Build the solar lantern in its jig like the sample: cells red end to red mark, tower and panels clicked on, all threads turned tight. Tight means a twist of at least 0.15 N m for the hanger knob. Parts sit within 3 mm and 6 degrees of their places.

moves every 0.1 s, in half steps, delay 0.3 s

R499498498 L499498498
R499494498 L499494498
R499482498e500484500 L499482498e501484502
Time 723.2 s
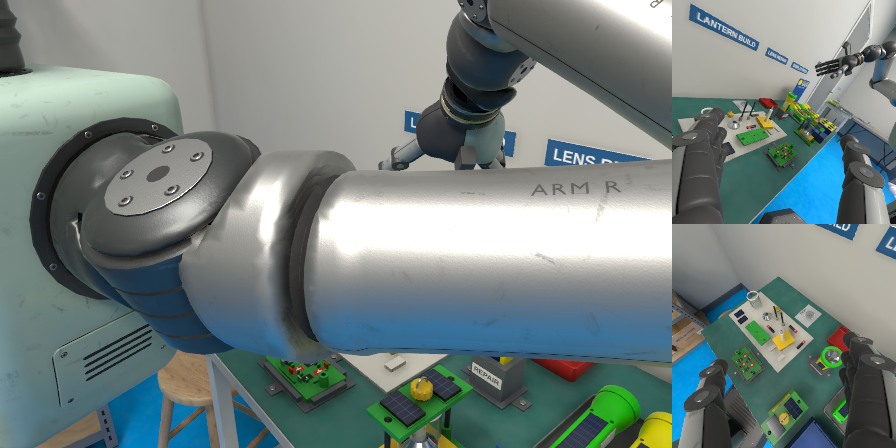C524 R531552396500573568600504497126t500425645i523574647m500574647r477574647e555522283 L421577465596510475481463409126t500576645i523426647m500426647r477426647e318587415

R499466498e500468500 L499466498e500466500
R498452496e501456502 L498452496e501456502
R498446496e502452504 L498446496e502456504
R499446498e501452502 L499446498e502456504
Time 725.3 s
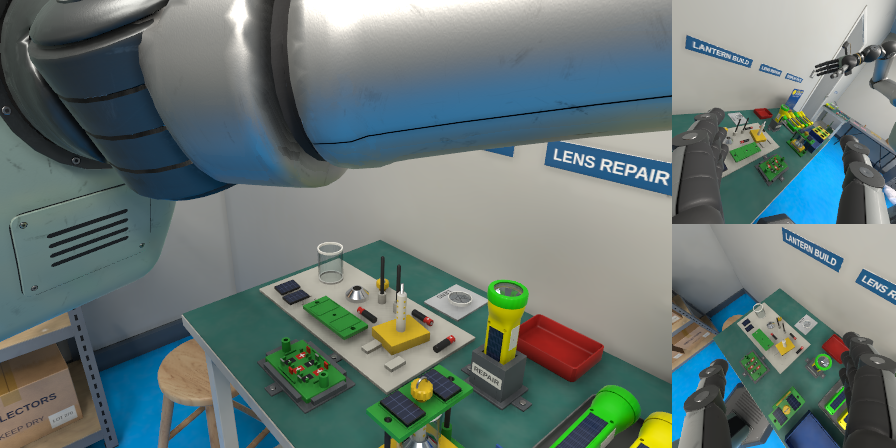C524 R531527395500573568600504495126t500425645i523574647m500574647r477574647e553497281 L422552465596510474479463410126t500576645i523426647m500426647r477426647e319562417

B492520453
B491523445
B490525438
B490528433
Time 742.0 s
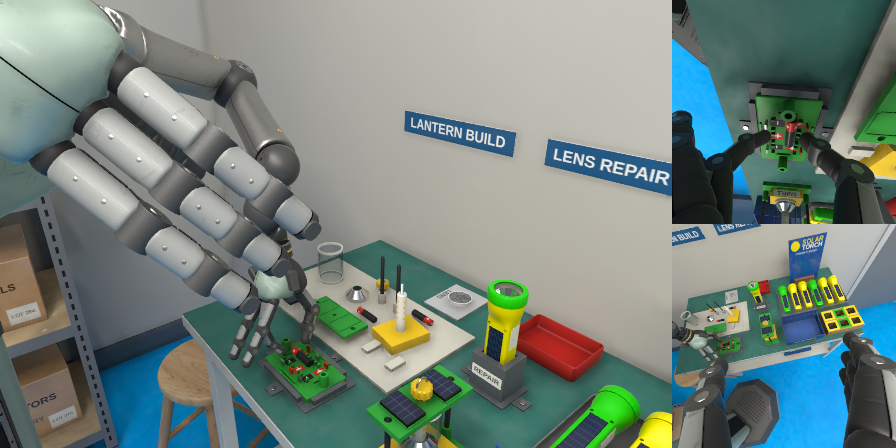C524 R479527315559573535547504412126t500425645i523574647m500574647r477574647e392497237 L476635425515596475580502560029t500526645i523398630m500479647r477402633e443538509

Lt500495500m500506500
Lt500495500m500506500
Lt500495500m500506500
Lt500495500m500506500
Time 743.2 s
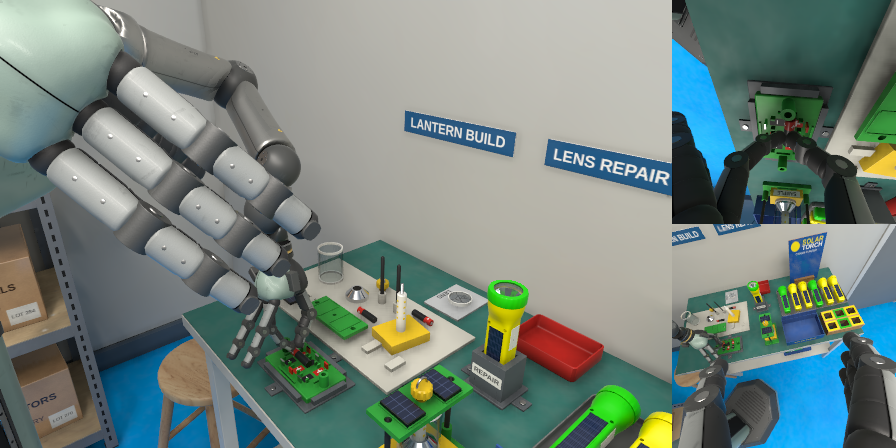C524 R479527315559573535547504412126t500425645i523574647m500574647r477574647e392497237 L477635424515596475580502560000t500510645i523397629m500495647r477402633e444538508

L510508493t500497498i500504503r500499499
L505508497i500505504r500501500
L500506500i500504503r500502502
Lt500496499i500506504m500508497r500505504
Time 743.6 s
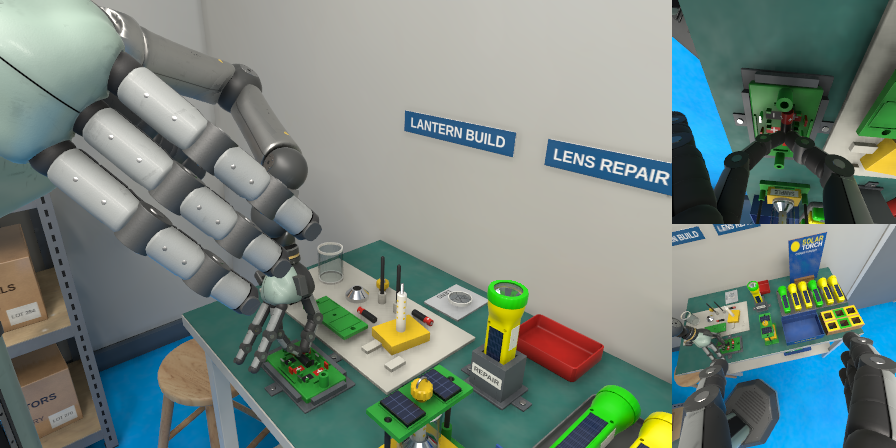C524 R479527315559573535547504412126t500425645i523574647m500574647r477574647e392497237 L480636422516596475580503560000t500509645i523399631m500495647r477401632e446540506

Li500506505r500506505
Li500507505r500504503
Lt500495498i500507504m500509496r500503502
L498502501t500494498i500503502m500510496
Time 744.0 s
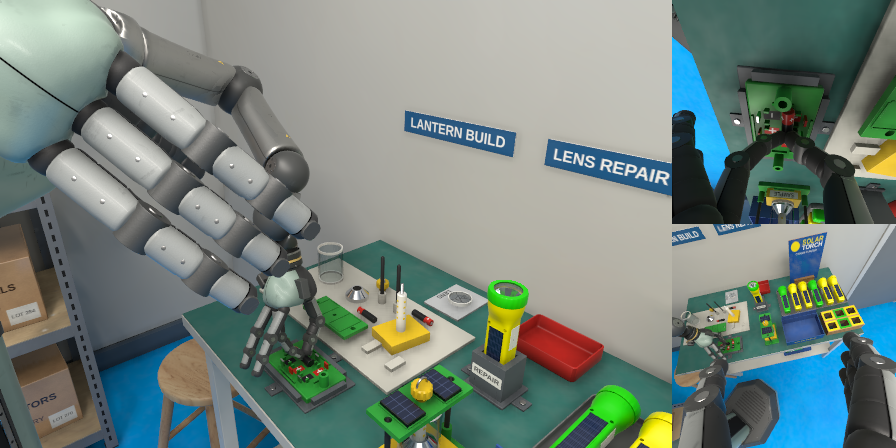C524 R479527315559573535547504412126t500425645i523574647m500574647r477574647e392497237 L481637422516596475580502560000t500509645i523406636m500496647r477405636e446540506

Li500505503r500503502
L497502499i500505503r500504503
L496502497r500504503
L497502495i500504502
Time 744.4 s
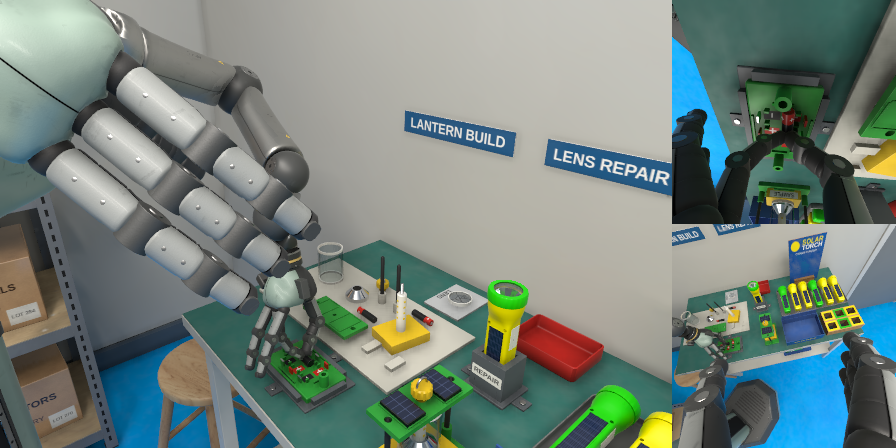C524 R479527315559573535547504412126t500425645i523574647m500574647r477574647e392497237 L481637422516596475580502560000t500509645i523411639m500496647r477408638e446540506

L499502489r500500499
L503502487r500498498
L505502488r500499499
L508502489r500504502
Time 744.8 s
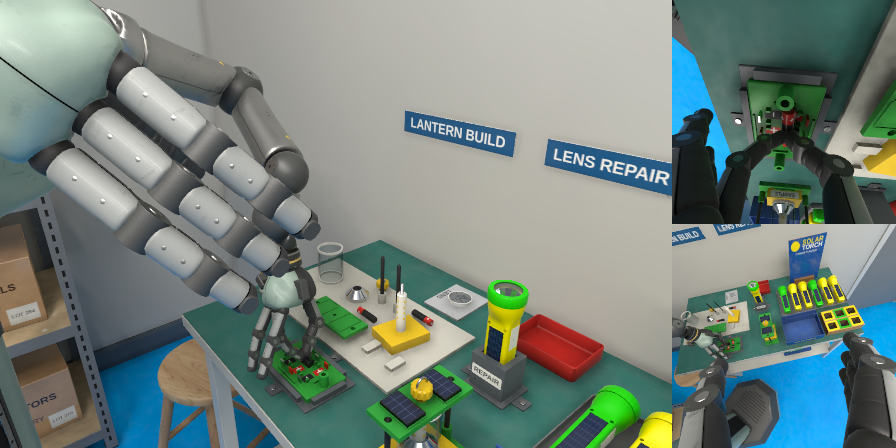C524 R479527315559573535547504412126t500425645i523574647m500574647r477574647e392497237 L480637421516596475580502560000t500509645i523417642m500496647r477412641e447541505

L507502492
L504502494
L500502496r500504502
L499502498
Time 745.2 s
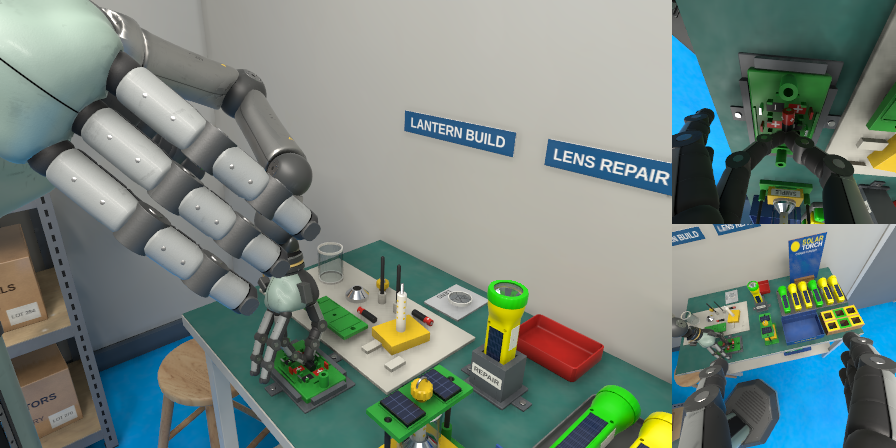C524 R479527315559573535547504412126t500425645i523574647m500574647r477574647e392497237 L482637418516596475580502560000t500509645i523417643m500496647r477414641e449542503

hold
hold
L498496501501492502500t500497498i500499500m500507496r500499499
L498490501503482501500t500508500i500492495m500494499r500491495
L497486499504468503500t500521500i500487491m500477500r500486492
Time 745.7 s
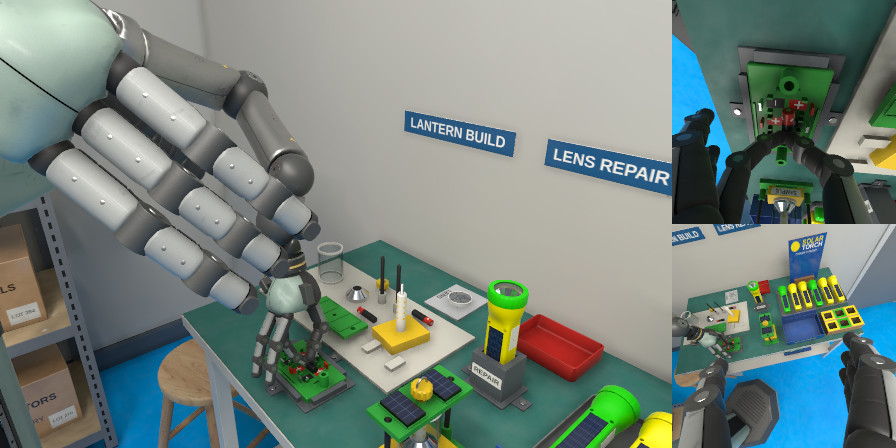C524 R479527315559573535547504412126t500425645i523574647m500574647r477574647e392497237 L483637418516596475580502560000t500509645i523417643m500496647r477418643e449542502

L497486499505456506500t500526500i500487491m500470500r500487491
L497488499507446510500i500488492r500488491
L499490498507442510500r500495496
L500492500505442511500i500495496r500492493
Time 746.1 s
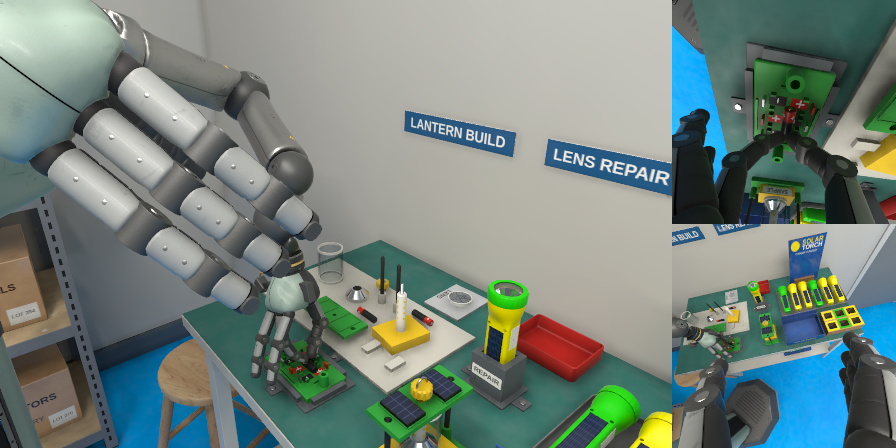C524 R479527315559573535547504412126t500425645i523574647m500574647r477574647e392497237 L482635418518596480568503573016t500519645i523409637m500485647r477407637e452543500

L500490500505440511500r500496496e534504465
L499490503503440510500i500498498e540482464
L499492503501440511500r500498498e544466467
L499492503501440511500r500496496e543458474
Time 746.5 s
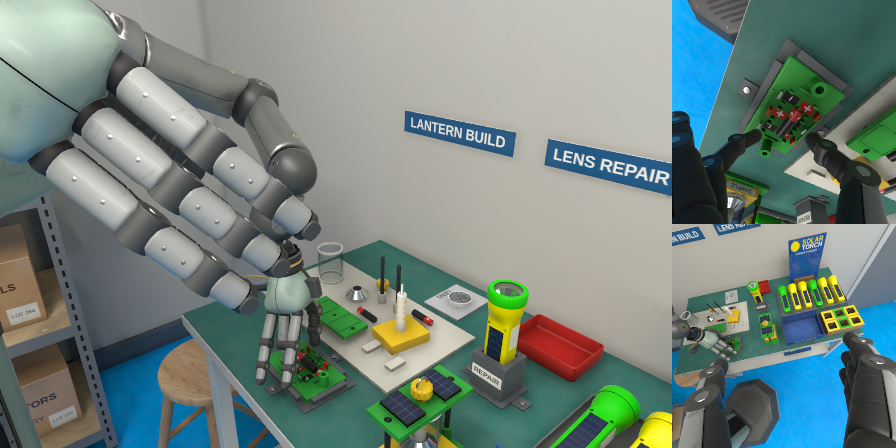C524 R479527315559573535547504412126t500425645i523574647m500574647r477574647e392497237 L482633418516598491531503595052t500536645i523399630m500466647r477399631e458545493

L500492504499438512500r500496496e538456477
L500498504497438513500r500496496e528462484
L499504503496440511500e516480488
L497508504495446509500
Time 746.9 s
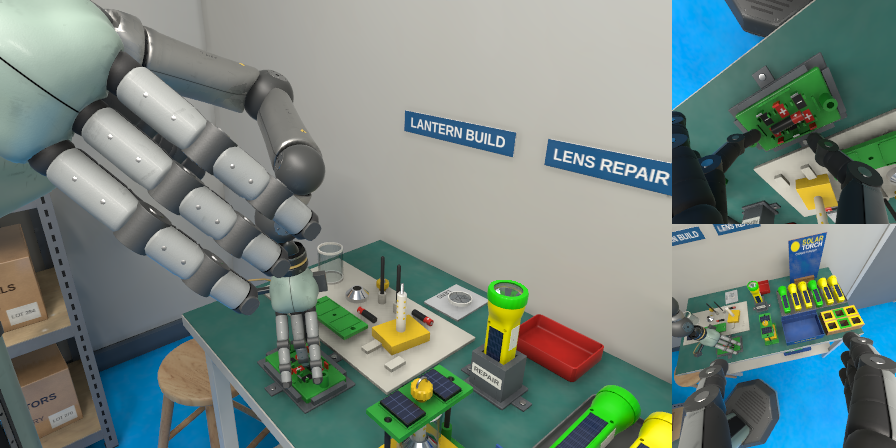C524 R479527315559573535547504412126t500425645i523574647m500574647r477574647e392497237 L483632418511599498486503599053t500536645i523397629m500465647r477400632e466537488

L497510504495454507500
L497512504496468506500
L501514502499482503500
L498510501
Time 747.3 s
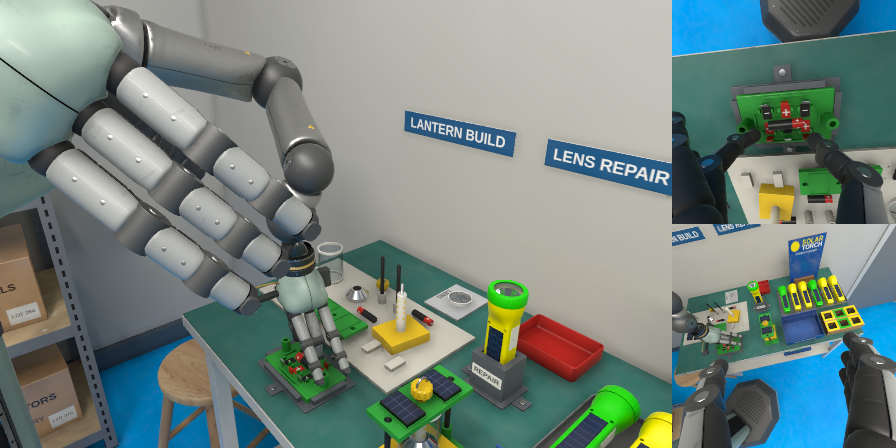C524 R479527315559573535547504412126t500425645i523574647m500574647r477574647e392497237 L483633419504600498446503584053t500536645i523397629m500465647r477400632e467535487

L498504501500498500500
hold
L498498501
hold
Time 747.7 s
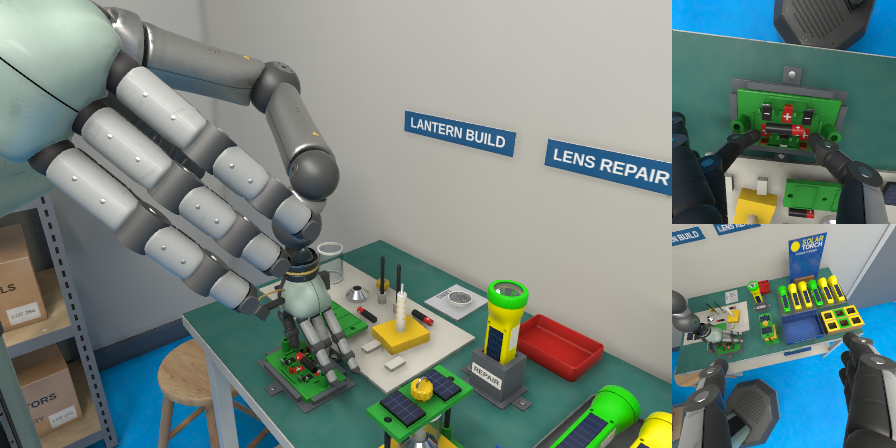C524 R479527315559573535547504412126t500425645i523574647m500574647r477574647e392497237 L483635419502600498437503577053t500536645i523397629m500465647r477400632e467537487

L498502501499500498500
L498508501498502496500
L496512502
L496512502
L498510501
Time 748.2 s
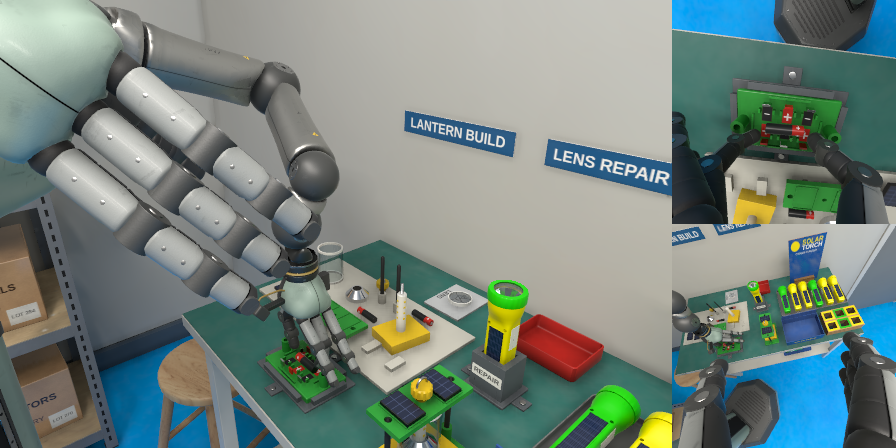C524 R479527315559573535547504412126t500425645i523574647m500574647r477574647e392497237 L483636419503600498436504577053t500536645i523397629m500465647r477400632e467537487

L498510501
L497508499
L497504499
hold
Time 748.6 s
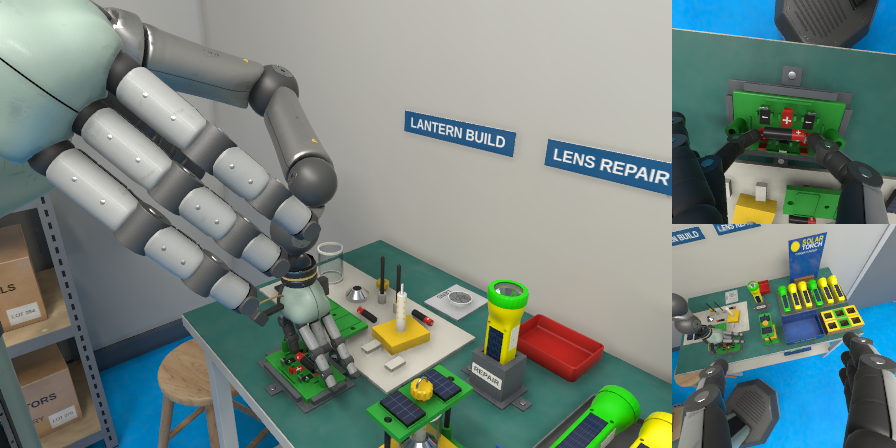C524 R479527315559573535547504412126t500425645i523574647m500574647r477574647e392497237 L483638419503600497437504578053t500536645i523397629m500465647r477400632e466539487

hold
hold
hold
L498502501
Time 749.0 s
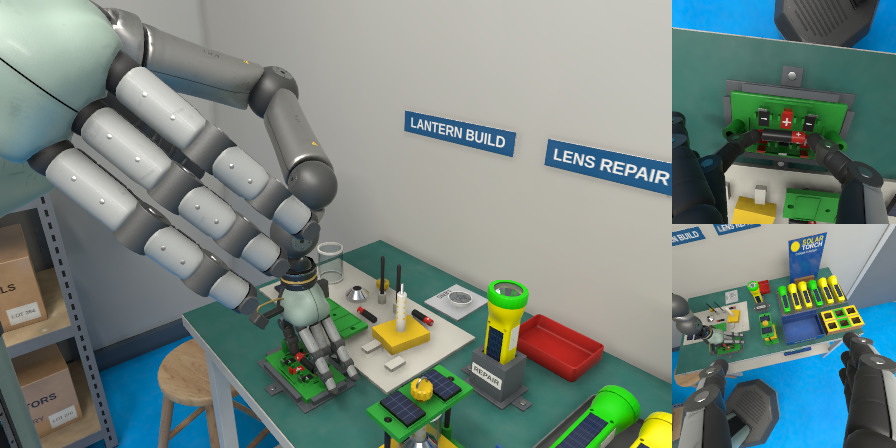C524 R479527315559573535547504412126t500425645i523574647m500574647r477574647e392497237 L482639419504600497437504578052t500536645i523397629m500466647r477400632e466539487

hold
hold
hold
hold
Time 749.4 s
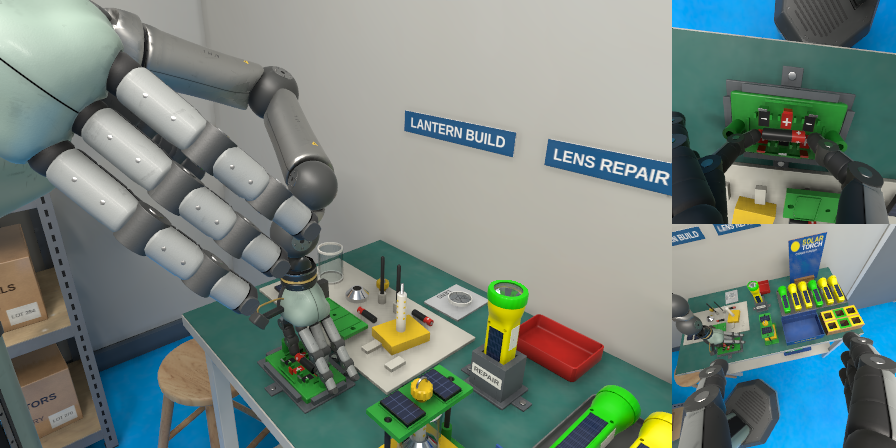C524 R479527315559573535547504412126t500425645i523574647m500574647r477574647e392497237 L482639419503600497437504578052t500536645i523397629m500466647r477400632e466539487

Lm500499500
hold
hold
hold
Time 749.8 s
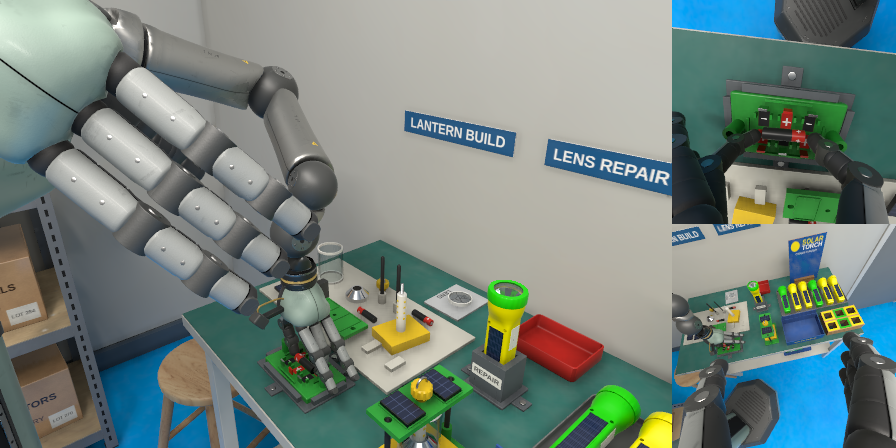C524 R479527315559573535547504412126t500425645i523574647m500574647r477574647e392497237 L482639419503600497437504578052t500536645i523397629m500466647r477400632e466539487

hold
hold
hold
hold
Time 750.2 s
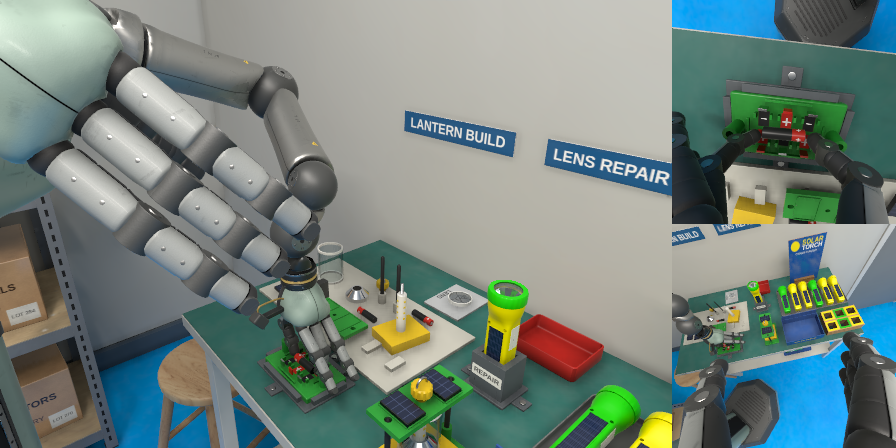C524 R479527315559573535547504412126t500425645i523574647m500574647r477574647e392497237 L482639419503600497437504578053t500536645i523397629m500466647r477400632e466539487

hold
hold
hold
hold
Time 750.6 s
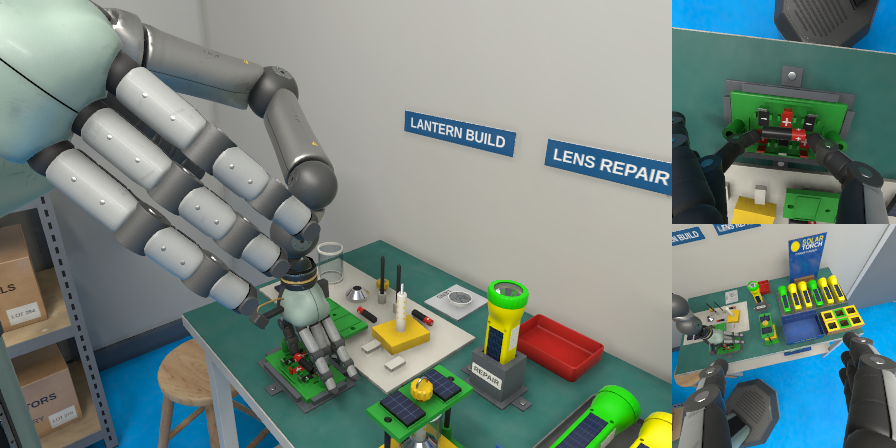C524 R479527315559573535547504412126t500425645i523574647m500574647r477574647e392497237 L482639419503600497437504578053t500536645i523397629m500466647r477400632e466539487

hold
hold
hold
hold
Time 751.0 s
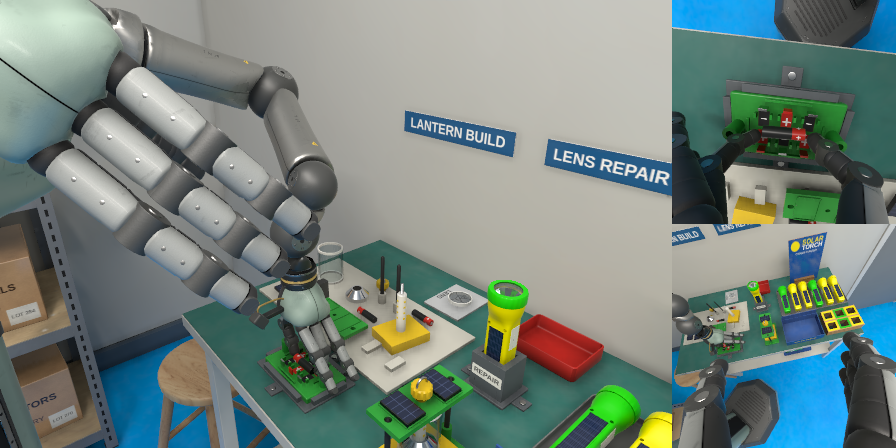C524 R479527315559573535547504412126t500425645i523574647m500574647r477574647e392497237 L482639419503600497437504578053t500536645i523397629m500466647r477400632e466539487

hold
hold
hold
hold
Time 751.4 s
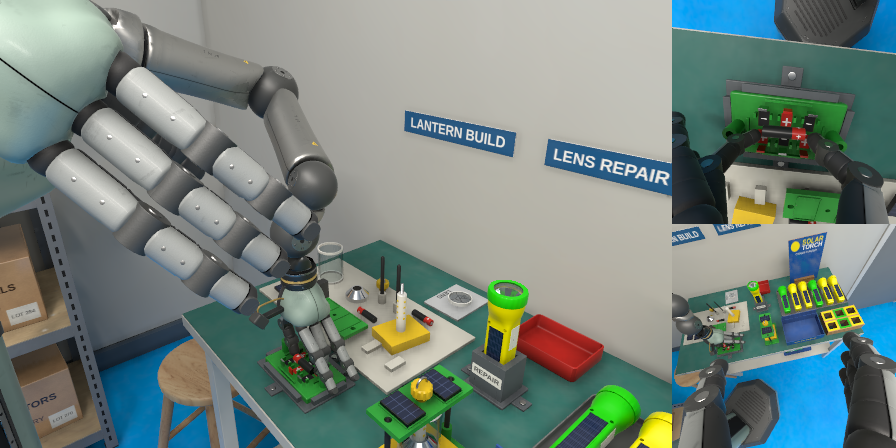C524 R479527315559573535547504412126t500425645i523574647m500574647r477574647e392497237 L482639419503600497437504578053t500536645i523397629m500466647r477400632e466539487

Lm500499501
hold
hold
Lm500499500
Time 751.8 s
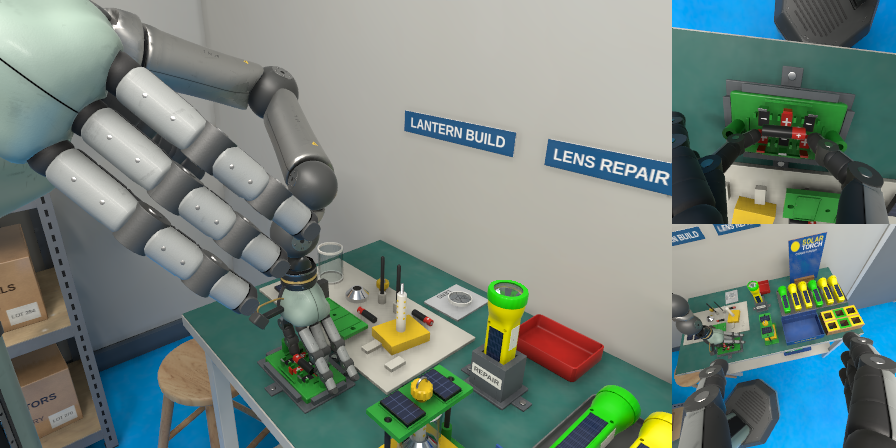C524 R479527315559573535547504412126t500425645i523574647m500574647r477574647e392497237 L482639419503600497437504578053t500536645i523397629m500466647r477400632e466539487

hold
hold
hold
hold
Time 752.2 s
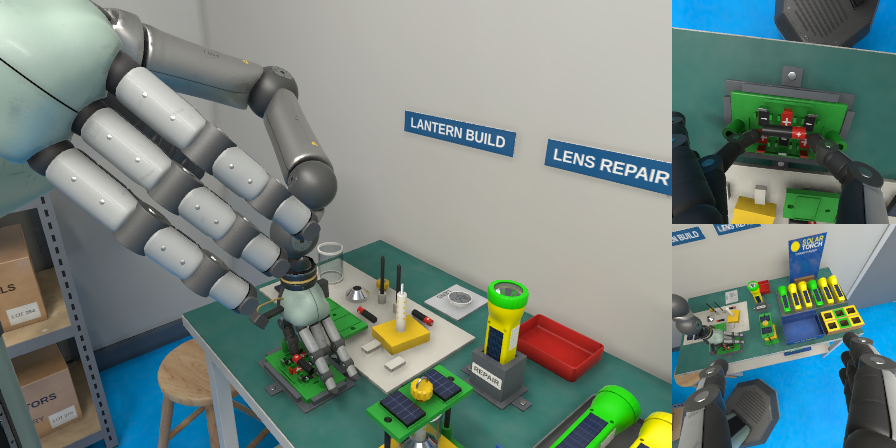C524 R479527315559573535547504412126t500425645i523574647m500574647r477574647e392497237 L482639419504600497437504578053t500536645i523397629m500465647r477400632e466539487

hold
hold
Lt500501501
hold
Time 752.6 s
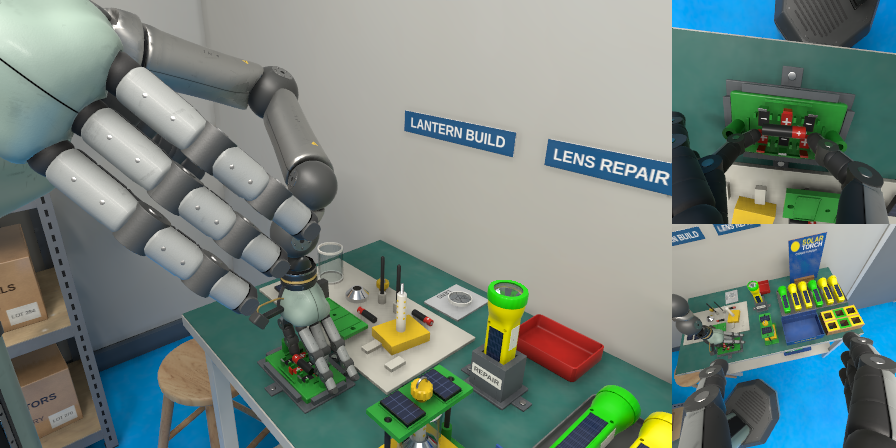C524 R479527315559573535547504412126t500425645i523574647m500574647r477574647e392497237 L482639419504600497437504578053t500536645i523397629m500465647r477400632e466539487

Lm500499499
hold
hold
hold
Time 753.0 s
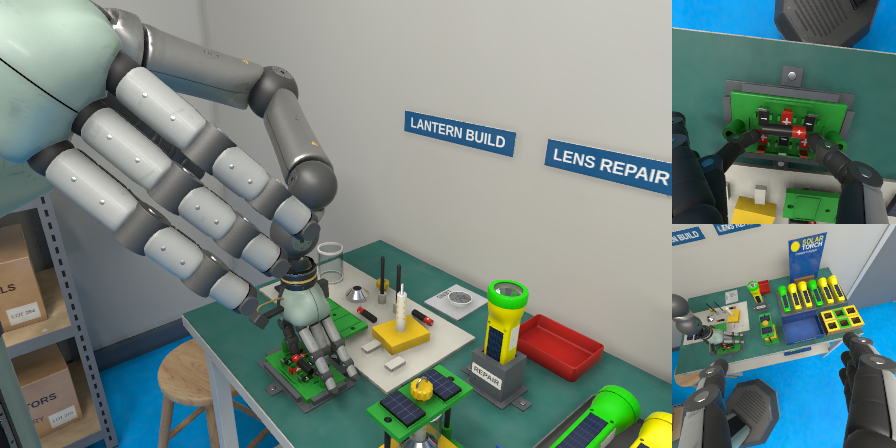C524 R479527315559573535547504412126t500425645i523574647m500574647r477574647e392497237 L482639419503600497437504578053t500536645i523397629m500465647r477400632e466539487

hold
Lt500501500
hold
Lm500499501
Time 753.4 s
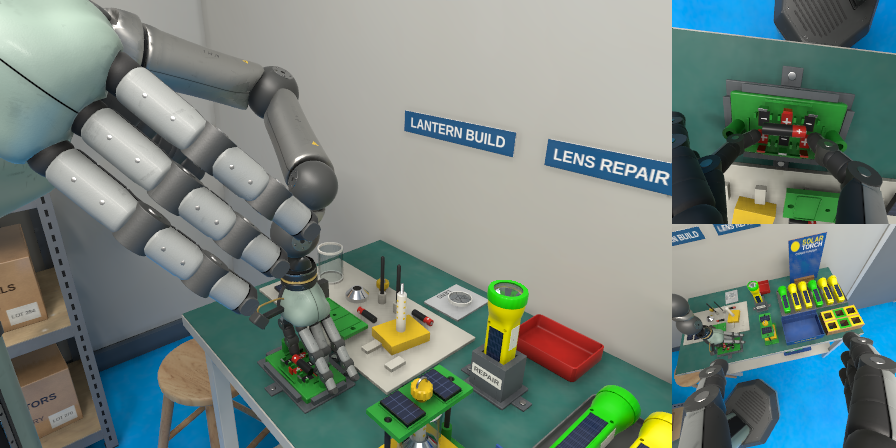C524 R479527315559573535547504412126t500425645i523574647m500574647r477574647e392497237 L482639419503600498437504578052t500536645i523397629m500466646r477400632e466539486

hold
hold
hold
hold
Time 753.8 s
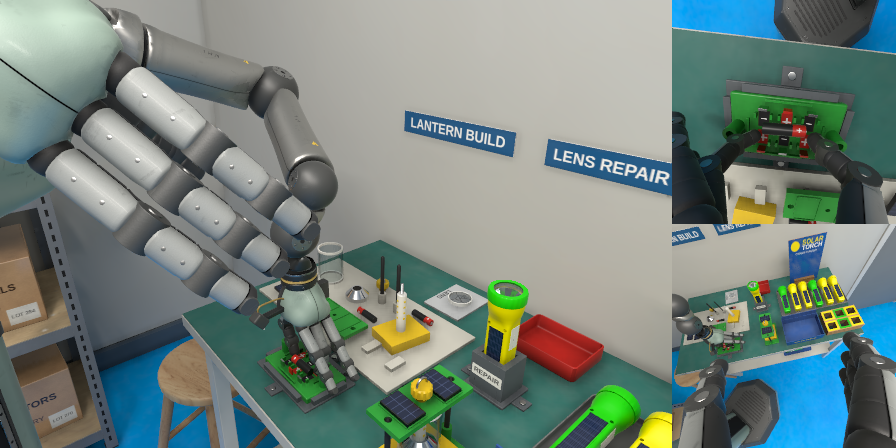C524 R479527315559573535547504412126t500425645i523574647m500574647r477574647e392497237 L482639419503600498437504578053t500536645i523397629m500466646r477400632e466539486

hold
hold
hold
hold
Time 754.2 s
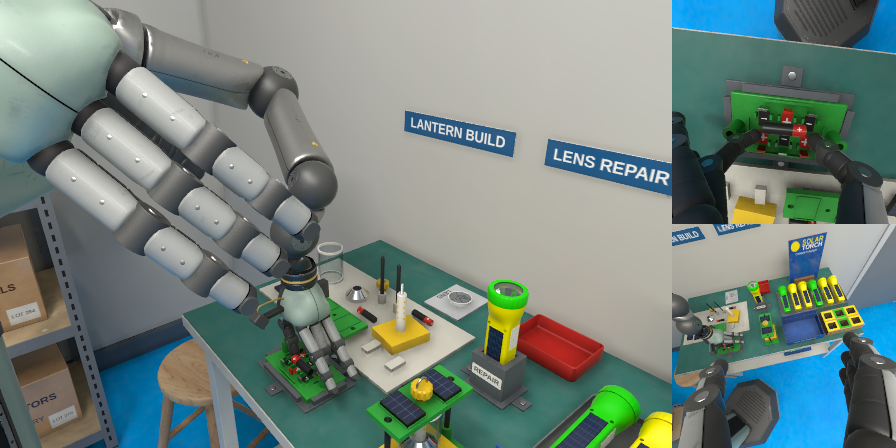C524 R479527315559573535547504412126t500425645i523574647m500574647r477574647e392497237 L483639419503600497437504578053t500536645i523397629m500466647r477400632e466539487

Lt500501500m500498500
hold
hold
hold
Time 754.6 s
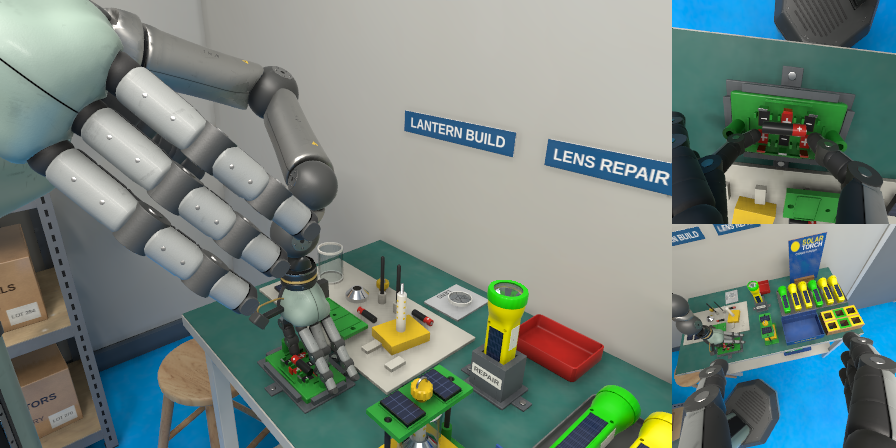C524 R479527315559573535547504412126t500425645i523574647m500574647r477574647e392497237 L483639419503600497437504578053t500536645i523397629m500466647r477400632e466539487

hold
Lt500501500
Lm500499500
hold
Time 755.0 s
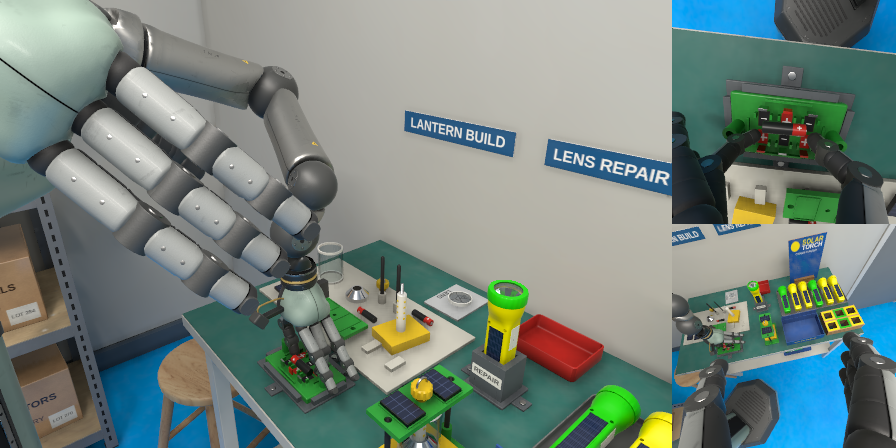C524 R479527315559573535547504412126t500425645i523574647m500574647r477574647e392497237 L482639419503600497437504578053t500536645i523397629m500465647r477400632e466539487

hold
hold
hold
hold
